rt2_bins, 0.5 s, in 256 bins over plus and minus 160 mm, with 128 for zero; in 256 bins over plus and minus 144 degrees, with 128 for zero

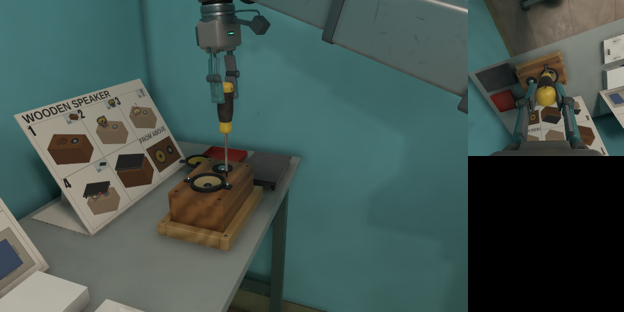R 703 -329 310, -8 2 -100, 27 96 0, 32. Base. Camera 438 286 466, 34 -85 -40, -93 -37 -1

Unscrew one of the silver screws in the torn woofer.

0 128 128 125 128 128 128 193 128 128 128
